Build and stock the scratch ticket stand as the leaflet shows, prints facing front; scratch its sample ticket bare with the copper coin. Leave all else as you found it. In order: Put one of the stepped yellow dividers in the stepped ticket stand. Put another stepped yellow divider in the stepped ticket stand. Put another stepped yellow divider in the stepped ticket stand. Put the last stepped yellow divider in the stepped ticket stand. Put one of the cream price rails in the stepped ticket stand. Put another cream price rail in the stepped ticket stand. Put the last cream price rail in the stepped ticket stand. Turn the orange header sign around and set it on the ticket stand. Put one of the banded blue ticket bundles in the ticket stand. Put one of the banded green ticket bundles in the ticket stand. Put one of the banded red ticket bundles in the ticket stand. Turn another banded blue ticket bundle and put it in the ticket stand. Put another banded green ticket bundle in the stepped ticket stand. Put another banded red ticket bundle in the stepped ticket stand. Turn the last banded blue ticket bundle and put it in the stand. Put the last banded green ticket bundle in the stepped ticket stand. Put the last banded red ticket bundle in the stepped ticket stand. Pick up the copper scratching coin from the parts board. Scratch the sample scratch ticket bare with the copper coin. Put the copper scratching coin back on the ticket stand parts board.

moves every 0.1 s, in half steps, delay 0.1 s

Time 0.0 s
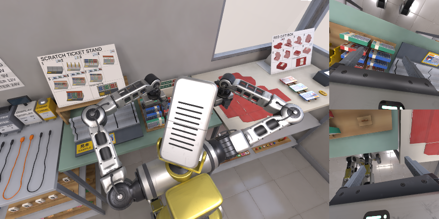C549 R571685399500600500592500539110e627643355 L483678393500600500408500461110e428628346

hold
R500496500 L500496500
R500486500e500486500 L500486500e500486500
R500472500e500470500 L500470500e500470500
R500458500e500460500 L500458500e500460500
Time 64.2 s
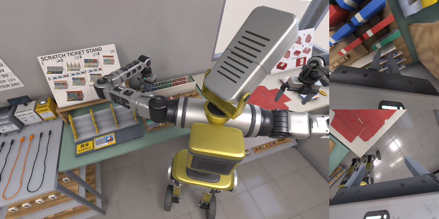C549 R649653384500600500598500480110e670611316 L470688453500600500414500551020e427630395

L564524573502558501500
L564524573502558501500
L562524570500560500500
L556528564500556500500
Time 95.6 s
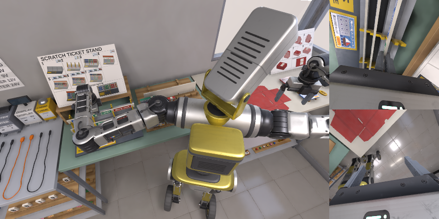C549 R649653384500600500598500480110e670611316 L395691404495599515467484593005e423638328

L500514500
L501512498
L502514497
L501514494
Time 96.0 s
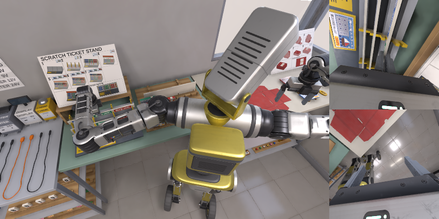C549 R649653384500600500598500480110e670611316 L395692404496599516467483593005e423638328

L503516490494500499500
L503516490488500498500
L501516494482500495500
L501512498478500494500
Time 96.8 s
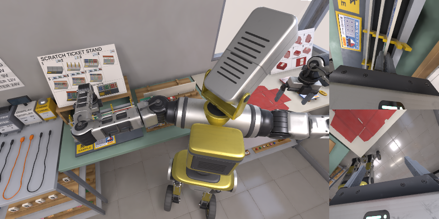C549 R649653384500600500598500480110e670611316 L396695403500600501467499594005e420636335

hold
L502506501
L500514500500500500513e501508498
hold
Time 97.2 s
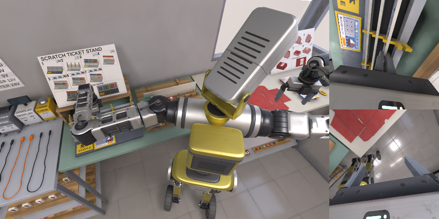C549 R649653384500600500598500480110e670611316 L396696403500600501467499594009e420636335

L500510500
hold
L502492501
L502462501
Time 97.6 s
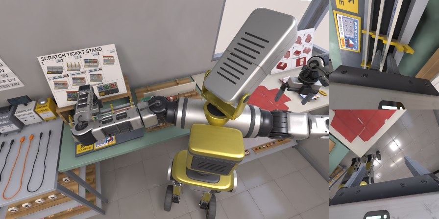C549 R649653384500600500598500480110e670611316 L396697403500600501467500594018e420637335

L505434503500496500500
L526432510500480500500
L553446521500462500500e498498508
L575470529500444500500e497504514
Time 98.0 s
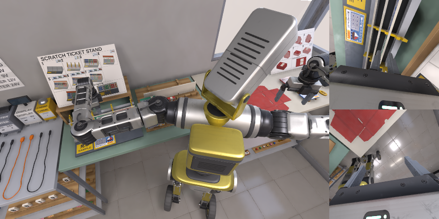C549 R649653384500600500598500480110e670611316 L400685405500600501457499590018e420635335

L589490534500432500500e495506520
L597500537499428497500
L598500538499426497500
L598502538500426500500
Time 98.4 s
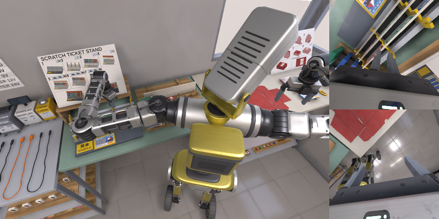C549 R649653384500600500598500480110e670611316 L419682412500600501419499559018e419635339

L598500538500426500500
L598500538501426498500
L598502538501424498500e495498569
L598502538501424498500
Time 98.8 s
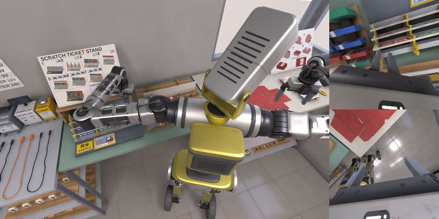C549 R649653384500600500598500480110e670611316 L443683421499600500400499501018e417633354

L598502538501426498500
L598506538499426497500
L598510538501426498500
L598512538501426498500
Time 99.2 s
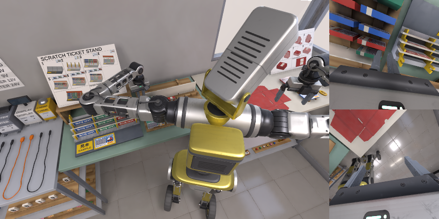C549 R649653384500600500598500480110e670611316 L462683428499600500411499454018e418631369

L598512538501426498503
L597512539501424498500
L597512537500424500500
L598512538500426500500
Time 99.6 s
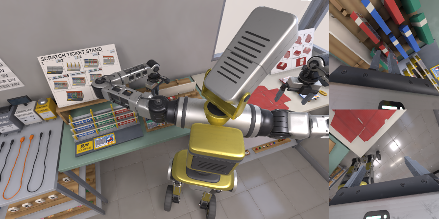C549 R649653384500600500598500480110e670611316 L486686437499600500455499411021e428628396

L598514538501426498500e566492586
L598514538501426498500e572494580
L592510536503430499503e571494568
L562508524503452499500
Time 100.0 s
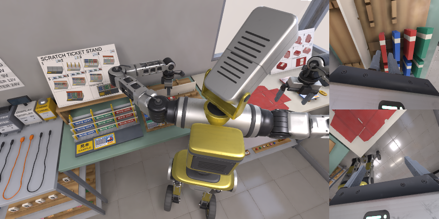C549 R649653384500600500598500480110e670611316 L505689445499600499501499400023e439627410

L530504512500476500500
L516502504498488499500e516490512
L520504502501490498500e519466511
L516502504501490498500e523440508
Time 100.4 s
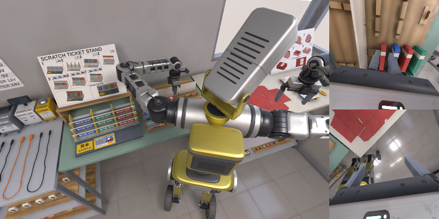C549 R649653384500600500598500480110e670611316 L512690447500600499520499402024e448626417

L524504498497494498500e544412511
L530508492494496499500e573382509
L510500506502488501500e588366495
L489492519506486501500e559406485
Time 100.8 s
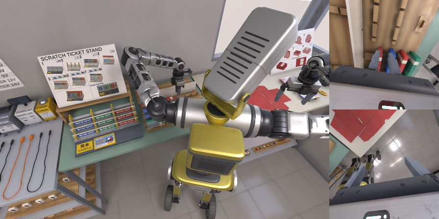C549 R649653384500600500598500480110e670611316 L517691447500600498527498404024e463600418

L488494514504492500500e524462491
hold
hold
hold
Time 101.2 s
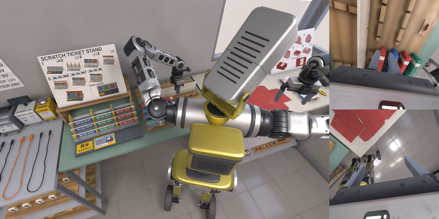C549 R649653384500600500598500480110e670611316 L516690449500600500530500405024e466595417

hold
hold
L492502523e492518507
L485502547e484536512
L480502563e482548515
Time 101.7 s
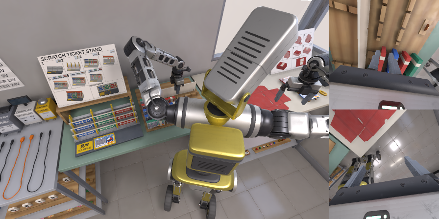C549 R649653384500600500598500480110e670611316 L515691451500600500530500405024e465596418

L477502568e484552516
L480502560e489548515
L486508545e496540511
L492528526e499538511
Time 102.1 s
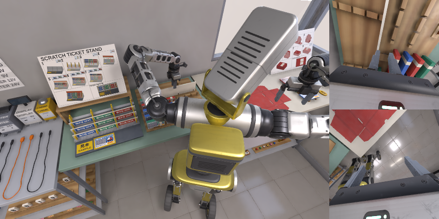C549 R649653384500600500598500480110e670611316 L511691464500600499530499405024e462606421

L498546508e495540509
L500550500e495542509
L500540500e497530505
L500522500
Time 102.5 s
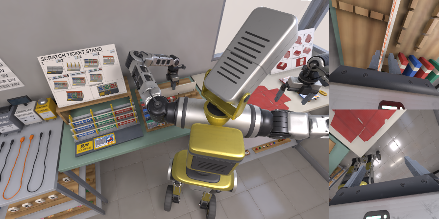C549 R649653384500600500598500480110e670611316 L510699467500600499530499405024e461615423

hold
hold
L500500500500500500476
hold
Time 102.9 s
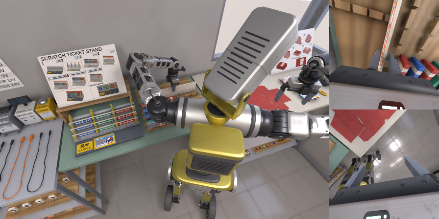C549 R649653384500600500598500480110e670611316 L510702467500600500530500405024e461617424

hold
hold
hold
hold
L502464497500500500500
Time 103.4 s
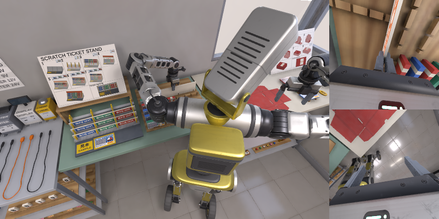C549 R649653384500600500598500480110e670611316 L510702468500600500530500405006e461617424

L503428490500502500500
L505402482500516500500
L510396471500530500500
L512394463500536500500e484450475
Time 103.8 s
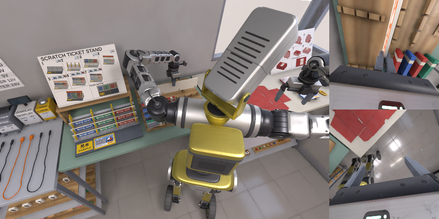C549 R649653384500600500598500480110e670611316 L511686465500600500522500403006e458612421

L512400459500538500500
L510420462500548500500
L507442467500558500500
L503464474499566502500
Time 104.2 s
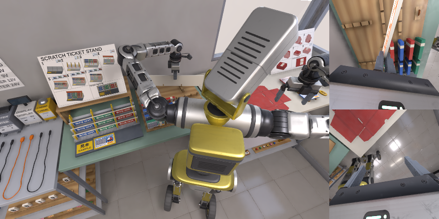C549 R649653384500600500598500480110e670611316 L513668456500600501489501401006e455603416

L500480479499570502500
L499490481500570500500e491502495
L500494484500570500500e491500495
L498496483500572500500e491504495
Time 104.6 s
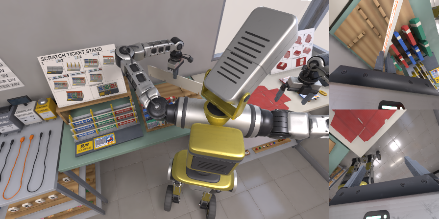C549 R649653384500600500598500480110e670611316 L513663452500600501440501420006e452603414

L494498483499570502500e489508496
L491498483499570502500e485508494
L488498484500570500500e483508490
L483498481500572500500e477510487
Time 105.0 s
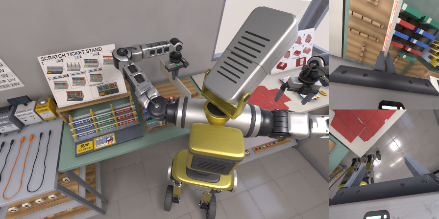C549 R649653384500600500598500480110e670612316 L511663448500600500405500468006e448605412

L479498481500572500500e476512486
L475500483500570500500e475512483
L470500483500570500500e472514480
L467498481499570502500e469514478
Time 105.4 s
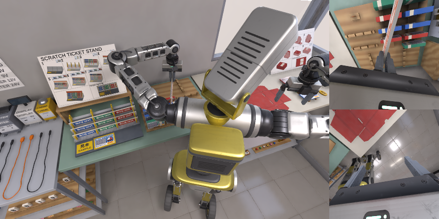C549 R649653384500600500598500480110e670612316 L506663444500600500402500522006e443608409

L464496482500572500500e468516475
L460498482500572500500e466518471
L457498482500570500500e465520469
L455500481500570500500e466520467
